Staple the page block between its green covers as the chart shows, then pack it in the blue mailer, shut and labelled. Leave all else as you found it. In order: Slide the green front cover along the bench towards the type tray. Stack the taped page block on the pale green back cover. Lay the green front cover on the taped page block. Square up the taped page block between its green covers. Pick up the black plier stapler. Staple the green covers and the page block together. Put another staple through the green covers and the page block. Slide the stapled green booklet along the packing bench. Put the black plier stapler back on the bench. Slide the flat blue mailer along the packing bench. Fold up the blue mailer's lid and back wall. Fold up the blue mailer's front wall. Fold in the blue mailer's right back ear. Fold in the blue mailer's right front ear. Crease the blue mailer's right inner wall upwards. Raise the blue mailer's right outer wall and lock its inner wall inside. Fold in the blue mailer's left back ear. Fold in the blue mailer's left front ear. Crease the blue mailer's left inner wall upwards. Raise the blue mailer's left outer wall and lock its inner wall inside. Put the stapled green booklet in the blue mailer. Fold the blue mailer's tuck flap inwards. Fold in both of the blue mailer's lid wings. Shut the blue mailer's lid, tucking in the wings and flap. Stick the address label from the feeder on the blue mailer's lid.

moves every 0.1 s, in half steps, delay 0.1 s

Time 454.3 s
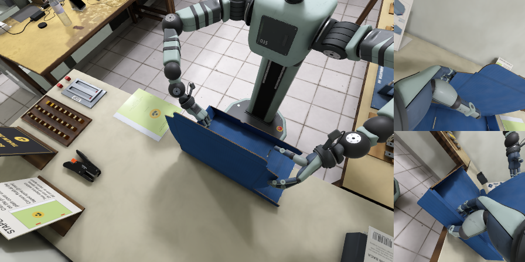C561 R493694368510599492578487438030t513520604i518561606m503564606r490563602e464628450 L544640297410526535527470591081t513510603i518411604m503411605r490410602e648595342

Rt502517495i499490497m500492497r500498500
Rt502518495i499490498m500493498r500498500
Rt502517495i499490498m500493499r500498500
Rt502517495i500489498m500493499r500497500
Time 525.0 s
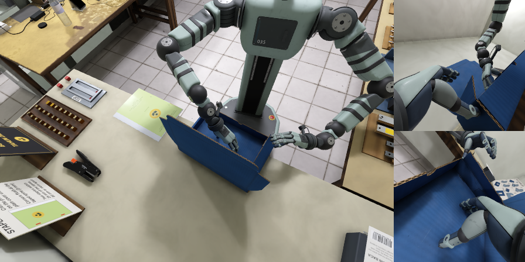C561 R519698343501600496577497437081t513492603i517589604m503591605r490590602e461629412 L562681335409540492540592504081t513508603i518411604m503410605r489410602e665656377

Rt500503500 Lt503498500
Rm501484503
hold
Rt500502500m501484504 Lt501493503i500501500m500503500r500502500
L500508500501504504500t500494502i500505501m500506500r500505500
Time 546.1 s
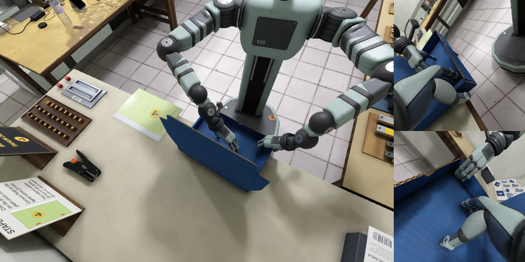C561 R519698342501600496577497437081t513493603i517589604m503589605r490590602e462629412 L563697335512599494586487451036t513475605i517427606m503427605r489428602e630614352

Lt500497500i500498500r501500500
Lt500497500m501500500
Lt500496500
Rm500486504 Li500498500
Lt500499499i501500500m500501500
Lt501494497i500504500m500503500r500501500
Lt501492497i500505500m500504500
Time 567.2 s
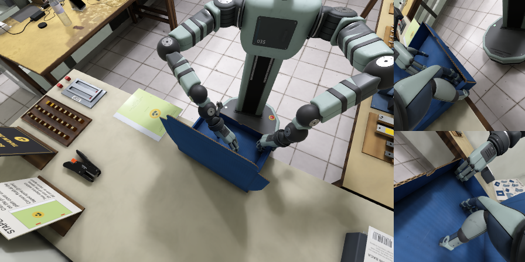C561 R519698343501600496577497437081t514493603i517589604m504590605r490590602e462629412 L563697335526595484582469452021t513470605i518438604m504435602r490435601e621611352

L507510493502496498500i499509499r500503500
Rm501479503 L507508493502498498500
Rt500501500 L507504493502498500500
L507500493502498502500t503471484m500507500r500504500
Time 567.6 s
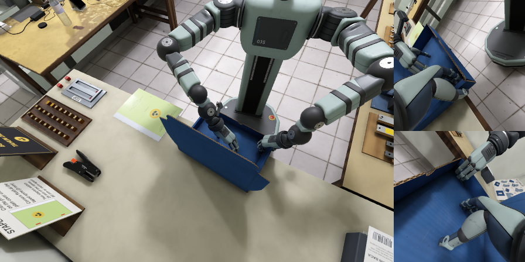C561 R519698342501600496577496437081t514493603i517589604m504590605r490590602e462629412 L564697334523596487583474451019t514467604i518437604m504434603r490435602e624611352

L505498495502498502500
L503498496500498500500t503474485i500512498m500508499r500506499
Rt499501500m500480503 L503498496
hold
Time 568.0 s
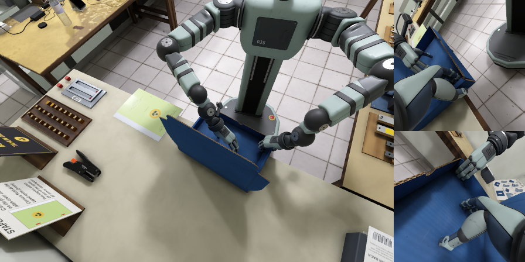C561 R519698342502600496577496437081t515492602i517589604m504590605r490590602e461629412 L564697334520597489584477451018t513465604i518436605m504433604r490434602e626612352

hold
hold
Lt503476487m500509498
hold
Rt499501500
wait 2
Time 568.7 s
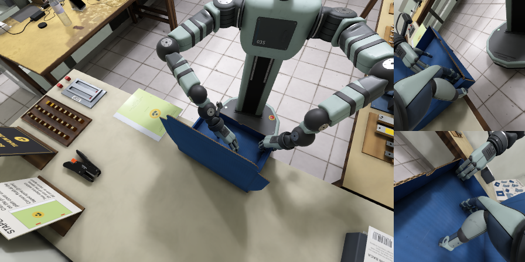C561 R519698342502600496577496437081t514492602i517589604m504590605r490590602e461629412 L564697334520597489584477451018t513465604i518436605m504433604r490434602e626612352

Rt498501500
hold
hold
hold
Rt498502500
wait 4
L503496494500500500500t503477488m500510497
L505494495
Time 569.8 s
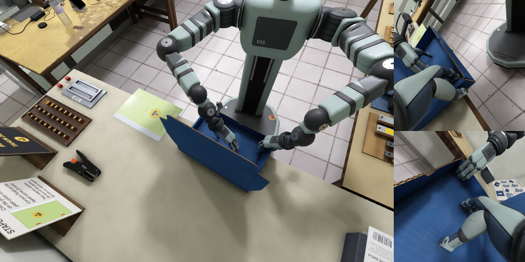C561 R519698342502600496577496437081t514492602i517589604m503590605r490590602e461629412 L564697334520597489584477451017t513465604i518436605m504433604r490434602e626612352

L505492495500498502500t503475488i499515497m500512497
Rt497502500 L507490493500498502500
L507488493500498502500
L505486493500498502500i500516496m500513496r500507499
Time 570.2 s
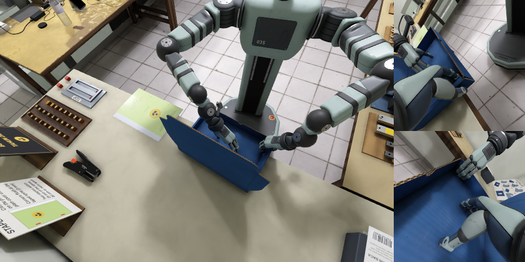C561 R519698342502600496577496437081t514492602i517589604m504590605r490590602e461629412 L565697334519598490584479451014t513462603i517436605m503434604r490434602e627612352

hold
hold
hold
hold
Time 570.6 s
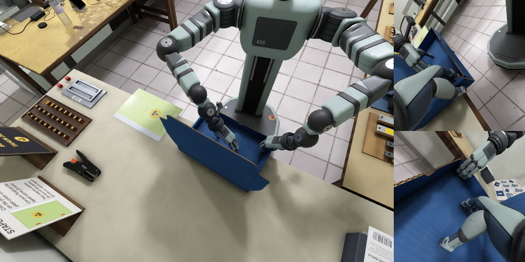C561 R519698342502600496577496437081t514492602i517589604m503590605r490590602e461629412 L565696333518598491585480451012t513461603i518437605m503435604r489435602e628612352

Rm500481504
hold
hold
hold
Rt497501500 Lt503479489i499516496m501513496r501507499
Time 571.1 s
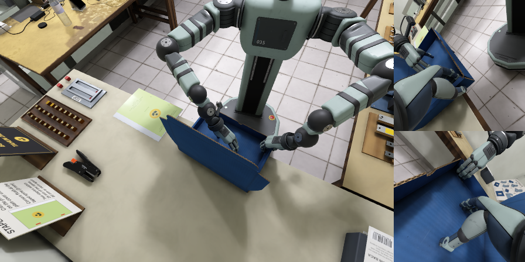C561 R519698343502600496577496437081t514493602i517589604m503590606r490590602e461629413 L565696333518598490585480451012t513461603i518437604m503436604r489435602e628612352

hold
Rm500481503
hold
Lm500513496r500507498
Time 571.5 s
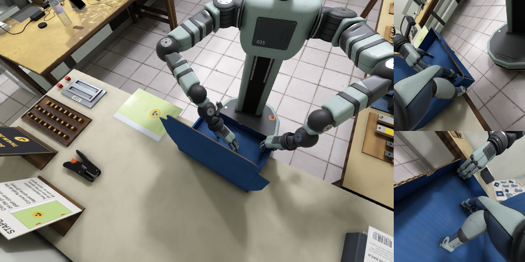C561 R519698343502600496577496437081t514493602i517589604m503590606r490590602e461629413 L565696333518598490585480451010t513461603i517439604m504437604r490436602e628612352

Rm501481502
hold
hold
hold
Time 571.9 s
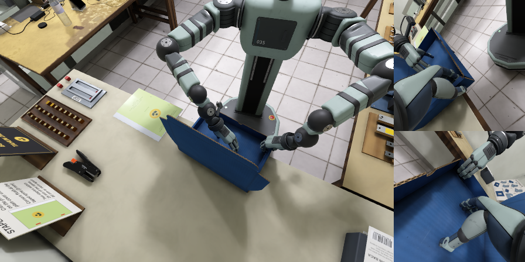C561 R519698342502600496577496437081t513492602i517589604m503589605r490590602e461629412 L565696333518598490585480451009t513460603i517439604m504438604r490438602e628612352

hold
Lt504479490i500515496m500512495r500506499
hold
Rt496502500
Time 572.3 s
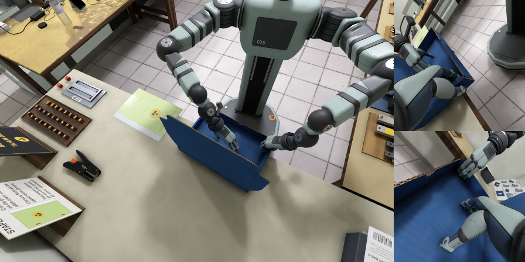C561 R519698342502600496577496437081t513492602i517589604m503589605r490590602e461629412 L565696333518598490585479451008t513460603i517440604m504439603r490438601e628612352

L503490494500498502500t503479490i500515496m500512496r500506499
Rm501482503
L503488494501500504500
L505488493501498506500t504479490m501512496r501506499
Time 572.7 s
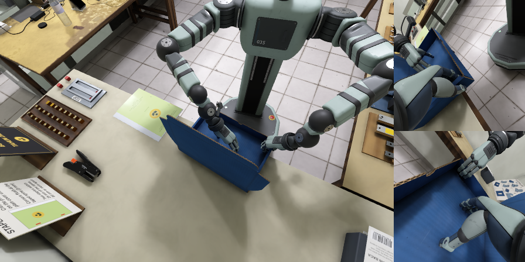C561 R519698342502600496577496437081t513492602i517589604m503589605r490590602e461629412 L566696333518598491585480451005t513458604i517442604m503441603r489439602e628612352

L507488491501498506500
L507488491501498504500
L507488491t504472483i499512496m500507499r500504499
L505488493500498502500
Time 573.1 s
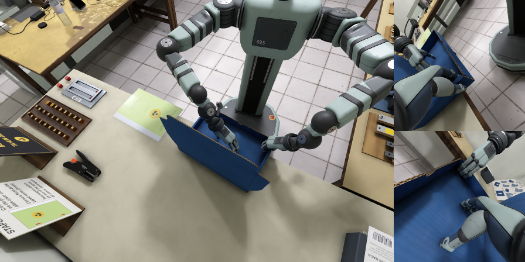C561 R519698342502600496577496437081t513492602i517589604m503590605r490590602e461629412 L566696333514599493585484450005t513457604i518441605m504440603r490439602e630612352

L505488493
Lt504475485i500515496m500511497
hold
hold
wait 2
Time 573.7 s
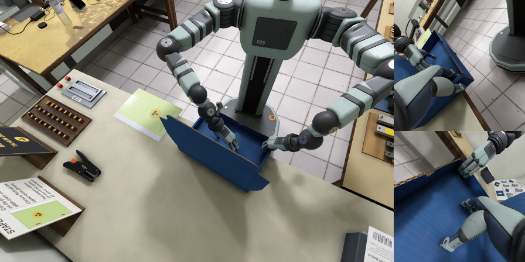C561 R519698342502600496577496437081t513493602i517589604m504590605r490590602e461629412 L566695333514599493585484450005t513455603i518439605m504437605r489436602e630612352

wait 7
Rm501482504
Rt497502501 Lt504476486
hold
hold
R492544517 L501494494497498495500
L499498496493498489500e484500498
Rt498501500 L498502498492498487500
Rm501482503 L498506498490498486500
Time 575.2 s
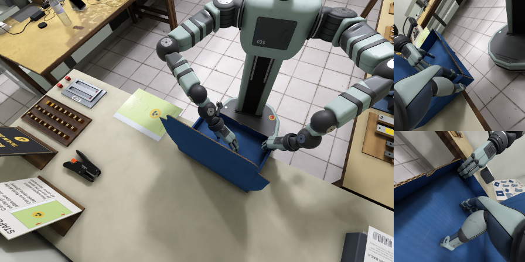C561 R519698343502600496577496437081t512493603i517589604m503590606r490590602e461629412 L566696333518598491585480451005t513456603i518439605m504438604r490437602e629612352

R492544515m501482502 L496510497490498486500
L496516497492498485500
Rt499501500 L496520497492498483500
L496524499490498482500
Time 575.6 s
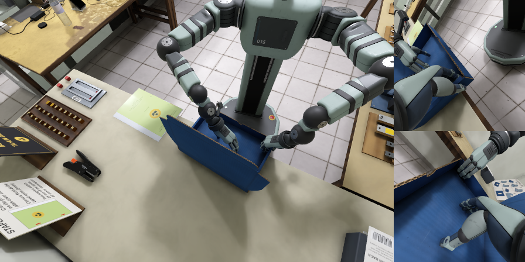C561 R519698343501600496577496437081t512493603i517589604m503590605r490590602e462629412 L566696333526595485583470452005t513457604i518440604m504439604r490438602e624611352

Rt500501500 L496528499490498482500t504471483i499513497m500508499
L496530499493498481500
L498530500494500485500
Rt501501500m502483502
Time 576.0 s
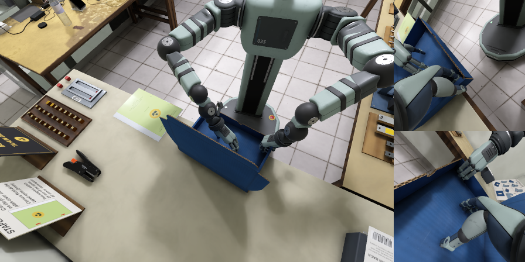C561 R519698343501600496577496437081t511493602i517589604m502589605r490590602e462629412 L565696333534592480580461454007t513460604i517441604m504439604r490439601e619609352

hold
Rt502501500m503483503 L498528498497498490500
hold
hold
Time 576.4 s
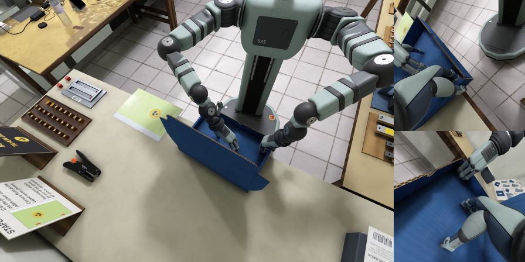C561 R519698343501600496577496437081t512493602i517589604m503590605r490590602e462629412 L565696333534592479580461454007t513460604i517441604m504439604r490439601e619609352

R490544515t502501500m503483503
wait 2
Rt503501501
hold
Rm502483504
hold
L498526500497498492500
R492538515t503500500 L498522500501498496500
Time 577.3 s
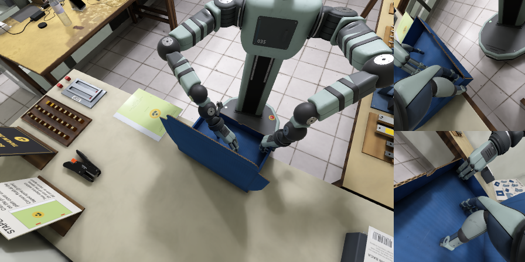C561 R519698343501600496577496437081t513493603i517589604m503590605r490590602e462629412 L565696333534592479580461454007t513460604i517441604m504439604r490439601e619609352

R492532513 L500518498506498503500
R492526511m502482503 L500514498507498507500
R492520511t499497501 L500510498507498509500
R493514509t498496500 L500506498507500509500
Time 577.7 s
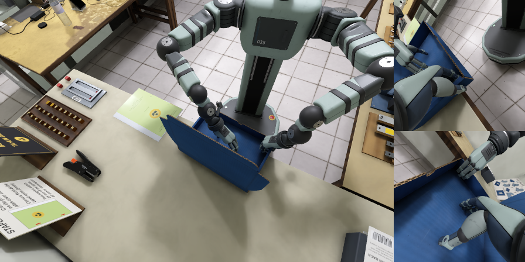C561 R518698343501600497577497437081t515493603i517589604m504591606r490590602e461629412 L565697333527595485583470452005t513459604i517442604m504440604r490439601e623611352

R493512509t498497500m501481502 L500502498505500509500
R495512509 L498502500501498504500
L498502500
R495514509
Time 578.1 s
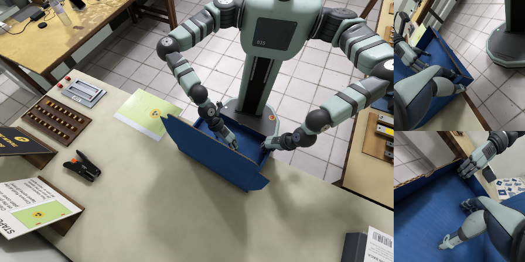C561 R518697343500600499578500437081t513489603i517589604m505586607r490590602e462627412 L565697333521597489584477451005t513458604i517441604m504439605r490439602e627612352

Rm500488500
Rm500489500 L498502500498500500500t504472484m500509498
Rm499491500
Rm499494500
Rm499496501
